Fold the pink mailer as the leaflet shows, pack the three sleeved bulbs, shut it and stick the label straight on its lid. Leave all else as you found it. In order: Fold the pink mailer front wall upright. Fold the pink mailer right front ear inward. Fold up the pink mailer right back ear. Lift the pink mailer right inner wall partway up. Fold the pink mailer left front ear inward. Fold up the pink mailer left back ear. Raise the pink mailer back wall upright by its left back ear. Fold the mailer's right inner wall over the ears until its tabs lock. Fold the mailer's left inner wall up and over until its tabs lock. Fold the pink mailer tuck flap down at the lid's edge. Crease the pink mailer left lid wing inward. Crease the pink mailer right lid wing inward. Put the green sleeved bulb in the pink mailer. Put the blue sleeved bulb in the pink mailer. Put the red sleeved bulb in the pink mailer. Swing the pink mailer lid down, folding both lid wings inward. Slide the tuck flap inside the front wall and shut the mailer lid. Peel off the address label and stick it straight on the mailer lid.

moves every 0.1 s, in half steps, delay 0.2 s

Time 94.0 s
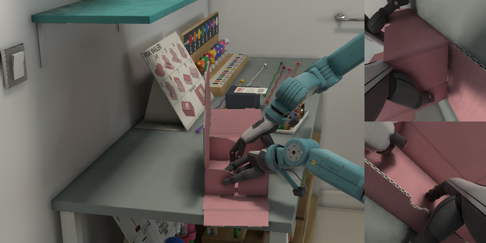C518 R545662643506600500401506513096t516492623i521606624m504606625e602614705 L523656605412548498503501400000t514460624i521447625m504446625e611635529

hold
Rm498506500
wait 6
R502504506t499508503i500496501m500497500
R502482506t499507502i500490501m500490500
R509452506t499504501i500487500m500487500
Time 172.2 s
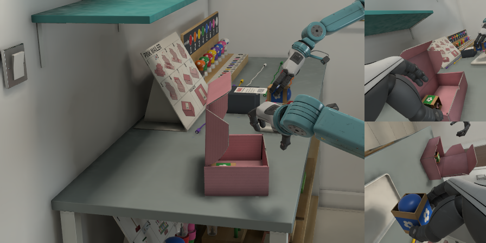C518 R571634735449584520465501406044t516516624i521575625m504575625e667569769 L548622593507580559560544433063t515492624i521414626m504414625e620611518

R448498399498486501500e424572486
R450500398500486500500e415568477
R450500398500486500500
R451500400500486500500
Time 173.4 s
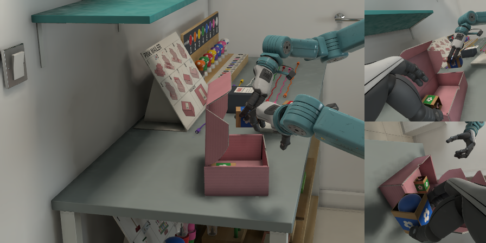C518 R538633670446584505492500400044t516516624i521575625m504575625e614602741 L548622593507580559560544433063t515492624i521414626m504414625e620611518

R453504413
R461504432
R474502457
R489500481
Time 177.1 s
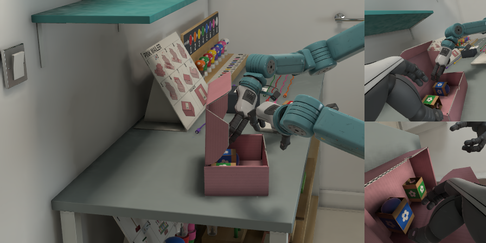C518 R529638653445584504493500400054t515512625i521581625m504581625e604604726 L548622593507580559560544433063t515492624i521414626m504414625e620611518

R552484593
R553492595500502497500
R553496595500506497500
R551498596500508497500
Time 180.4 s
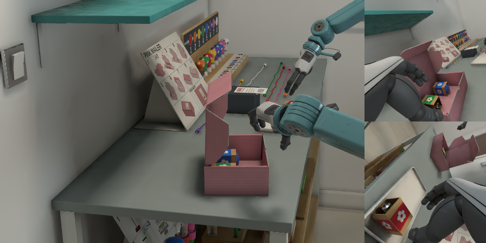C518 R591644765462590519456500410054t515512625i521581625m504581625e675560767 L548622593507580559560544433063t515492624i521414626m504414625e620611518

R500546500
R500536500
R502528499
R500516500
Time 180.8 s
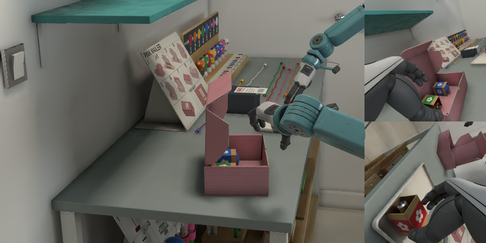C518 R591654765462590519456500410054t515512625i521581625m504581625e672565768 L548622593507580559560544433063t515492624i521414626m504414625e620611518

R500506500
hold
hold
Rt500503500i500497500m500497500
Rt500505500i500495500m500495500
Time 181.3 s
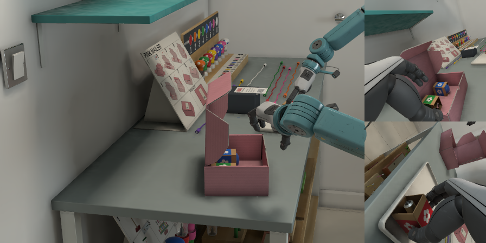C518 R591656765462590519456500410054t515512625i521581625m504581625e671566768 L548622593507580559560544433063t515492624i521414626m504414625e620611518

Rt500505500i500495500m500495500
Rt500505500i500495500m500495500
Rt500501500i500499500m500499500
Rt500505499i500498499m500499499
Rt501509498i500496499m500498499
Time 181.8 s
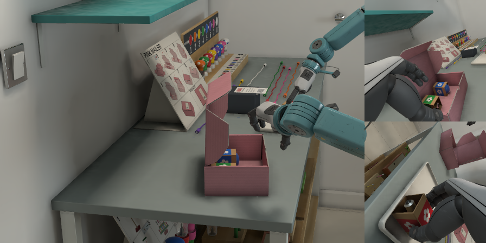C518 R591656765462590519456500410046t515515625i521576625m504576626e672566768 L548622593507580559560544433063t515492624i521414626m504414625e620611518

Rt501511498i499494499m500497499
R500496500
R500474500t500510499i500493499m501495499
R500446500
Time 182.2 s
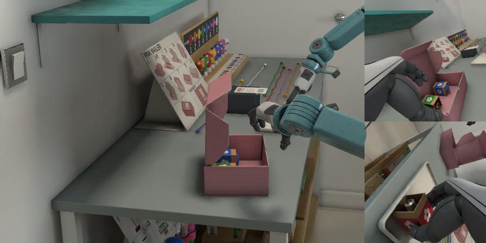C518 R591656765462590519456500410045t515517624i521576625m504577625e672566768 L548622593507580559560544433063t515492624i521414626m504414625e620611518

R499426498
R496418491499498498500
R482424468499496498500
R468440444500492500500
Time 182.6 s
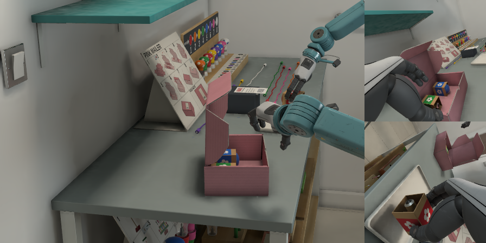C518 R591642764462591519456500410044t515517624i522576625m504576625e676559767 L548622593507580559560544433063t515492624i521414626m504414625e620611518

R457466422500490500500
R451488410500490500500
R447498405498488501500
R447498405498488501500
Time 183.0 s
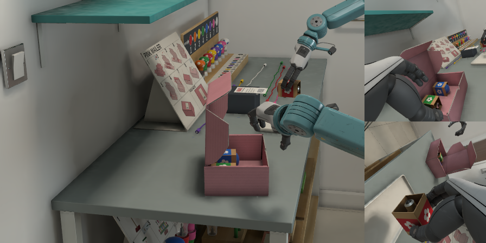C518 R583634749461591517462501408044t515517624i522576625m504576625e673560768 L548622593507580559560544433063t515492624i521414626m504414625e620611518

R447500405500488500500
R446500406500490500500
R446498406498490501500e429574489
R447498405498488501500e424566483
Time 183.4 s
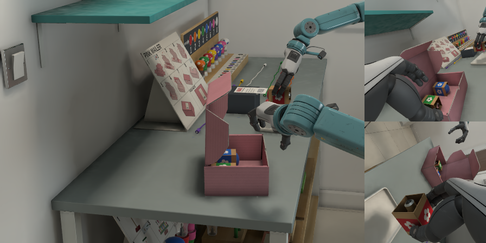C518 R571633729460591513470501405044t515517624i522576625m504576625e661576768 L548622593507580559560544433063t515492624i521414626m504414625e620611518

R449500404500488500500e415562474
R448500407500488500500
R448500407500488500500
R447498405500488500500
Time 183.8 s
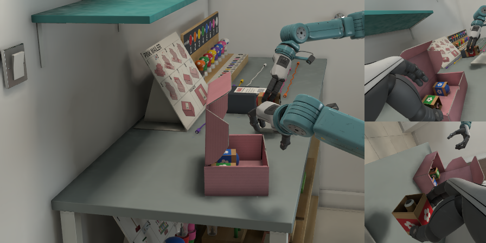C518 R560633708459591509478500402044t515517624i522576625m504576625e644590763 L548622593507580559560544433063t515492624i521414626m504414625e620611518

R447498405500488503500
R447500405500490503500
R450500405500490500500
R453498403500490500500
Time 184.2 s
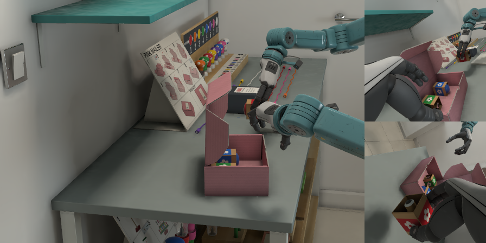C518 R549633688458591506487500401044t515517624i522576625m504576625e625598752 L548622593507580559560544433063t515492624i521414626m504414625e620611518

R461500400500492500500
R469502397498494501500
R479504395
R484504394
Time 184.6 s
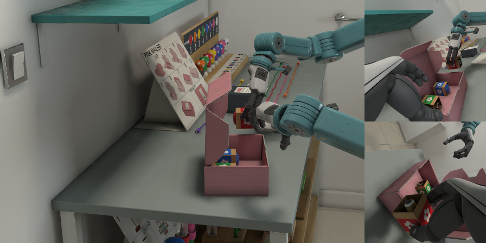C518 R540633667458591503493500400044t515517624i522576625m504576625e610601737 L548622593507580559560544433063t515492624i521414626m504414625e620611518

R486504394
R489504398e460496426
R491502415e468494437
R493502439
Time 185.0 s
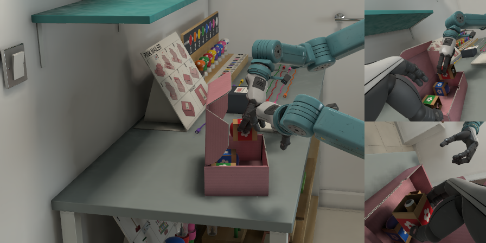C518 R537634644458591503493500400044t515517624i522576625m504576625e601602721 L548622593507580559560544433063t515492624i521414626m504414625e620611518

R497500468
hold
hold
hold
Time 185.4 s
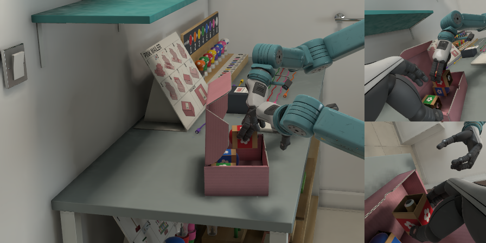C518 R536634636458591503493500400044t515517624i522576625m504576625e598602714 L548622593507580559560544433063t515492624i521414626m504414625e620611518

hold
R500524500
R500548500
R500566500
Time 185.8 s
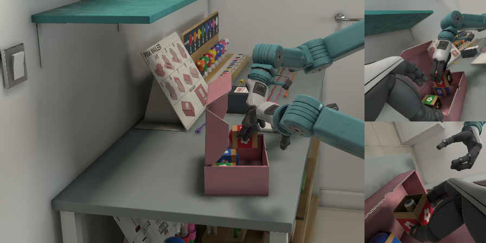C518 R536636636458591502493499400044t515517624i522576625m504576625e598603715 L548622593507580559560544433063t515492624i521414626m504414625e620611518

R500572500
R500564500t502510499m499496499
R500550500
R500538500
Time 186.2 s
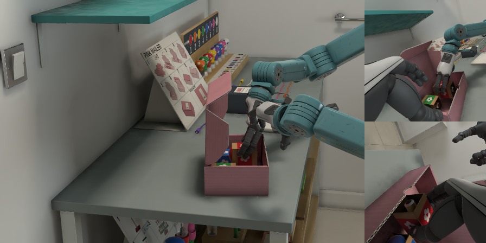C518 R536650636458591502493499400044t515517624i522576625m504576625e601608713 L548622593507580559560544433063t515492624i521414626m504414625e620611518

R500528500
R500516500
R500506500
Rt499510499
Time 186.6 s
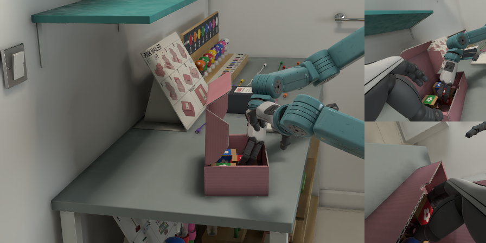C518 R536656636458591502493499400044t516517624i521576625m503576625e603611712 L548622593507580559560544433063t515492624i521414626m504414625e620611518

R501502502502500499500
hold
R498500501
Rt501508499i500495500m500497500 Lt501497500i500502500m500503500
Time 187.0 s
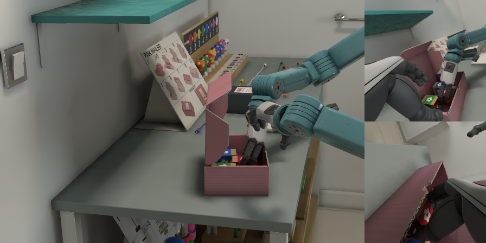C518 R536657636458591503493500400044t515517624i521576625m503576625e603611712 L548622593507580559560544433063t515492624i521414626m504414625e620611518

Rt500503500i500498500m500499500 Lt501495500m500501500
Rt500499500i500501500m500501500 Lt501482499i500511500m500506500
Rt500499500i500501500m500501500 Lt500499500i500501500m500501500
Rt500498500i500502500m500502500 Lt501487498i500510499m500507499
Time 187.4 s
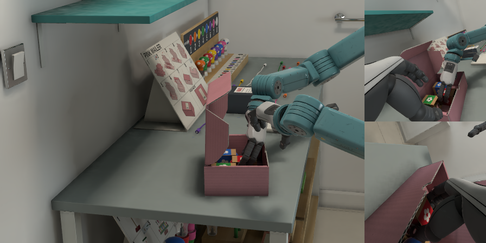C518 R536656636458591503493500400046t515516625i522577625m503577625e602610712 L548622593507580559560544433053t515485624i521418626m504416625e620611518

Rt500498500i500502500m500502500 Lt500507500i500497500m500501500
Rt500496500i500504500m500504500
Rt500497500i500503500 Lm500498501
hold
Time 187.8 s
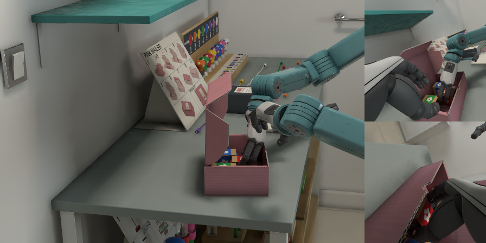C518 R536657636458591503493500400052t515513625i522579625m503580625e603610712 L548622593507580559560544433049t516484624i521420626m504420625e620611518

Lm500499500
R500496500m501500500 L499500498
R502472499 L494500495
R503442500 L487500489
R502416506496502498500t500501500 L480500485500502500500
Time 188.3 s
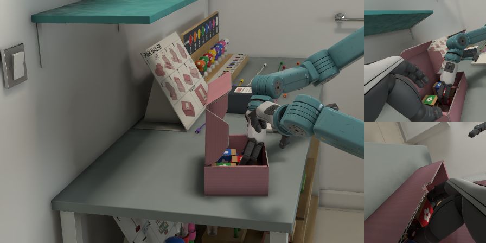C518 R536656636458591503493500400055t515511625i522581625m504582625e602610712 L548622593507580559560544433054t515488624i521418626m504418625e620611518

R500404517494504495500 L473500480
R501422536485510486500 L468500476500502500500
R502450555476516480500 L464498474500502500500
R505472565472518478500 L459498477500502500500
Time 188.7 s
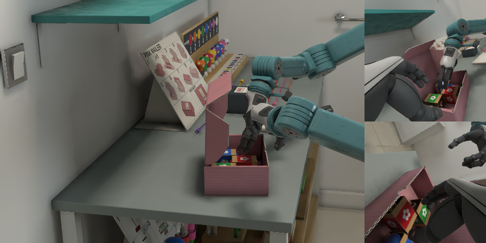C518 R536638639460592501491497400055t515512625i522581625m504582625e600604718 L544622589508580559559544432054t515488624i521418626m504418625e616611519

R506480567472518478500 L456496480500502500500
R505482565472516478500 L454494484500502500500
R505484565472516478500 L453492489
R506484567474518477500 L452492498
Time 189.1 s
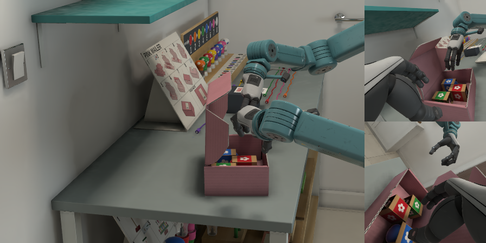C518 R538632651475596486476480405055t515512625i522581625m504582625e607605728 L535621585509580559558544432054t515488624i521418626m504418625e608610523

R507484566474518477500 L451492503
R506484564472518478500 L452490505
R506486564472518478500 L454490508
R507486566474516477500e532498534 L459490515
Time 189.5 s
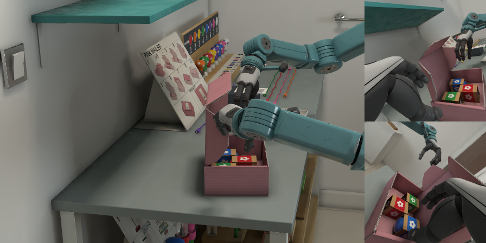C518 R540628665487594469460467415055t515512625i522581625m504582625e614607736 L524620584510580559558544431054t515488624i521418626m504418625e599608529

R506486567475516479500 L463490521
R503484567473518480500 L471492528
R494482563473518480500 L476492532
R461480552480512482500 L479492532
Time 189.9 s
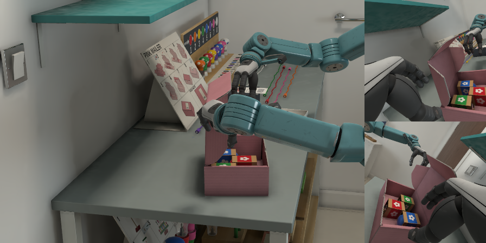C518 R541625678497588452444459428055t515512625i522581625m504582625e621607743 L516618588510580559558544431054t515488624i521418626m504418625e591606535

R427478535486508488500 L480490531500498500500
R407476504 L484492529501496502500
R409476479499502498500 L487492526502492503500
R425476453500504500500 L491488526502490503500
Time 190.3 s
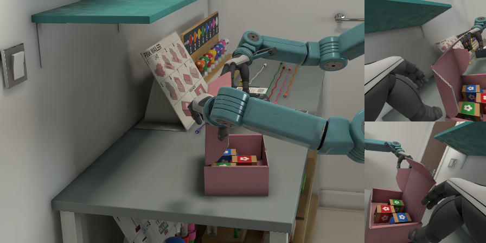C518 R531620687502580440434456440055t515512625i522581625m504582625e612603737 L512616595509580559558544432054t515488624i521418626m504418625e587605539

R442480438501508502500 L493488525504490502500
R458482441501514504500 L495490521504490502500
R474480453497518507500 L496492515501492502500
R488486472 L499496508
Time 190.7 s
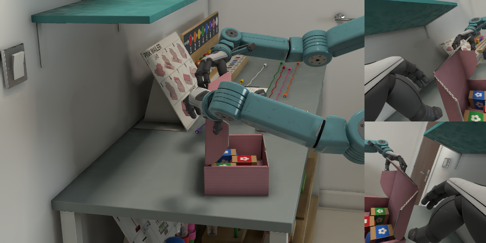C518 R516615677500580440431456442055t515512625i522581625m504582625e601598727 L510613600504579561562546437054t515488624i521418626m504418625e588607540

hold
R499500498500502500500
L500500500
hold
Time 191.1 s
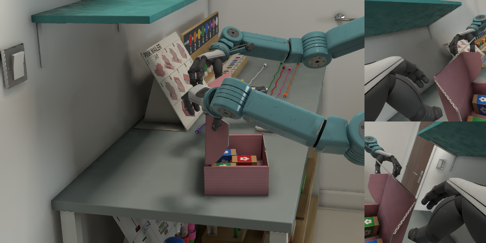C518 R514613673493579439429453448055t515512625i522581625m504582625e602599726 L509613602502579561563547438054t515488624i521418626m504418625e588607540

hold
hold
L499500498
hold
hold
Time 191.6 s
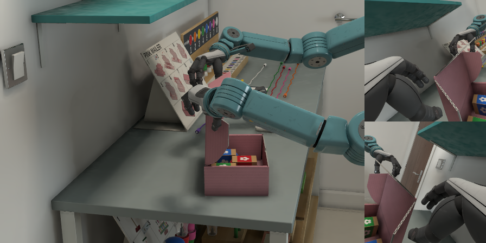C518 R514613673493579439428453448055t515512625i522581625m504582625e602599726 L509613602502579562563547438054t515488624i521418626m504418625e588607540

hold
R507500485e503500505 L506500515
R512500469e505504504 L515502531
R515502462e504510499 L519504538
R515504462500498500500e503512498 L519504538
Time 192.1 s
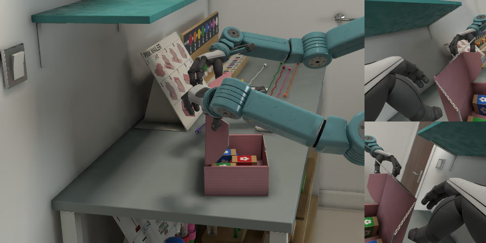C518 R514613671493579439428453448055t515512625i522581625m504582625e602600727 L510613603502579561563547438054t515488624i521418626m504418625e588608540

R516506464e503510498 L522506534
R519510472502496499500t501500500 L522508528499502498500
R524514483502494496500 L526514516498506497500
R525516490502494496500 L527516508498506497500
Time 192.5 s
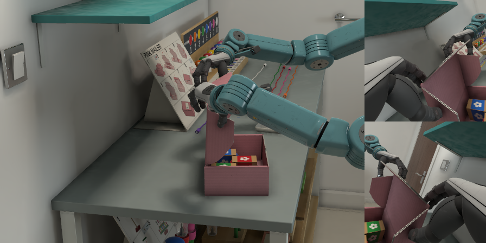C518 R518614663494579439429454447055t514511624i522581625m504582625e603602727 L514614611502579561563546438055t515489624i521418626m504418625e590610541

R517510496500496497500 L518512502498504497500t501499501
R506504498
hold
hold
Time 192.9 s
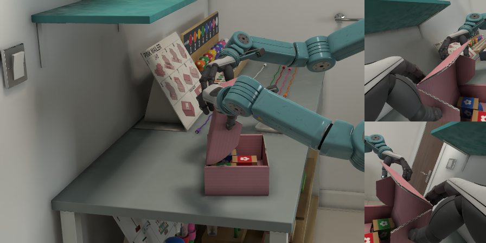C518 R522616661498580440430456444055t514511624i522581625m504582625e605603728 L519616612506580560562544435055t514489624i521418626m504418625e591611540

R509508499503498498500t502501500 L508508501499504498500
R518516494504496495500 L517516503495506496500
R523520494505496494500 L521522502494506495500t502499500
R521522495505496494500 L521522502493506493500
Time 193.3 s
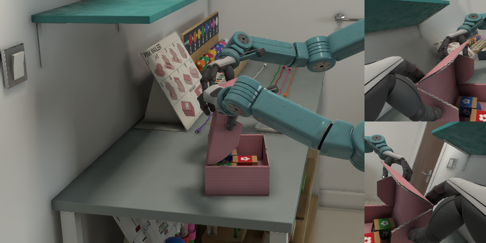C518 R523617661499581441430458442055t515511624i522581625m504582625e605603728 L520617612508581559561543433055t514489625i521418626m504418625e592611540

R519524496507494493500 L520524503493506493500t501497500i500502500m500501500
R518526494506494491500t501501500 L517524503493506493500t500494500i500505500m500502500
R517526496507496493500i499500500 L517526503493504493500
R517526496507498493500 L516526501493504493500t500494499i500505499m500503499
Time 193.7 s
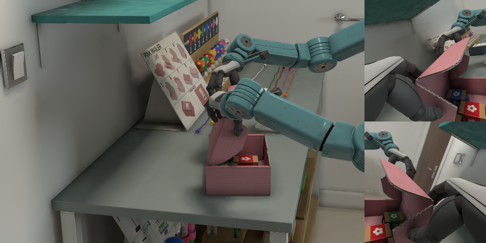C518 R528622661506583445430464438055t515512624i522582625m504582625e606604728 L524622612514583554560536429055t515488625i521418626m504418625e592611539

R518524497505498494500 L520524501t500494499m500503500e506500488
R519522496504496495500 L522522499495502496500i500504500e511502485
R522520497t501502500 L524522500495502496500t501497499i500503500
R523518498503498498500t501502500i500499501 L524522500495504496500t501499500i500502500m500499500
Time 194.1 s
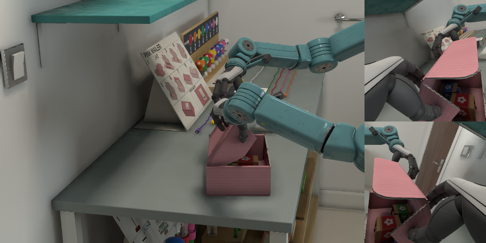C518 R532627660511585449430470435056t515511624i521582625m504582625e607605729 L528627612518585550560531426049t514485624i521420625m504422625e594612537

R523518501505498494500 L523522494494502495500t501500500
R520516503507498493500 L519518492493502493500t501501500
R511512502505500494500t501503500 L510512493494500495500i500501500
Ri501498500 Lt502500500
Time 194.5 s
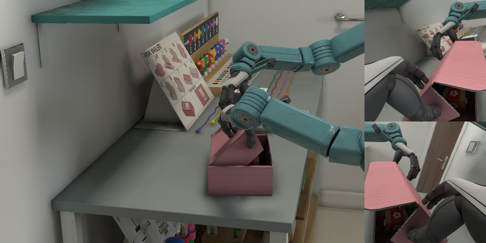C518 R537631660515586451430474433056t515511624i521583626m504582625e609606731 L533631611522586546560526424051t514486624i521419625m504421625e596612535

hold
Ri500497499
R500500500t500501500
R501494502 L500502500501500502500
R501490502 L500504500502500503500
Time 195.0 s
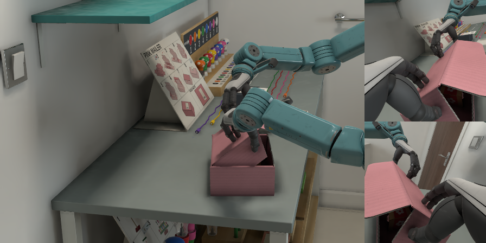C518 R538632660516587453430477433055t516513624i521582625m504582625e609606731 L534632611523586545560523423052t515487624i521420625m504420625e596612535

R500486503t499500500 L499506498505498504500
R499484506t500499500i500501500 L499506498505498504500
R501474522t500499500
R504464537501498502500t500499500
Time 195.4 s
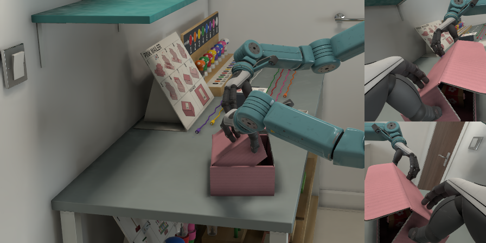C518 R538629661517587453430477433053t515513624i521581625m504582625e609605732 L534632610520586547560527425052t515487624i521420625m504420625e597613535

R509460537509494509500
R514460527518490514500
R516468513524486520500e499468523
R517476500525486521500e497470517 Lt499500500
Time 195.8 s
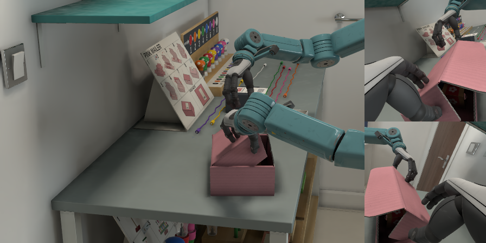C518 R540622668513590459434477429054t515512624i521581625m504582625e610601737 L534632610520586548560528425052t515487624i521420625m504420625e598613535

R518480494525484521500
R518480494525484521500
R518482494525484524500
R520482493525484524500
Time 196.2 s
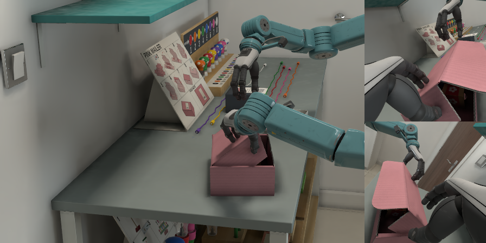C518 R543617668501597478446482418055t515512624i521581625m504582625e609595740 L534633610520586548560528425052t515487624i521420625m504420625e598613535

R521484492525484521500 Lt501500500
R520486491525486521500
R521488488525486524500
R523492484525484524500
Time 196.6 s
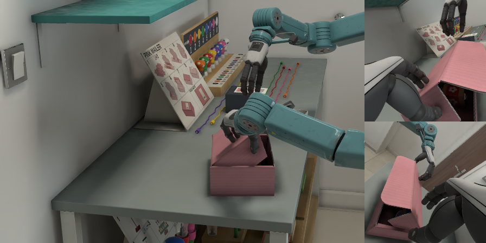C518 R547614667486599495458490410055t515512624i521581625m504582625e608591741 L534633610520586548560528425052t515487624i521420625m504421625e598613535

R525494477522484524500
R528500470520484525500
R533510460520484528500
R535518448518484529500
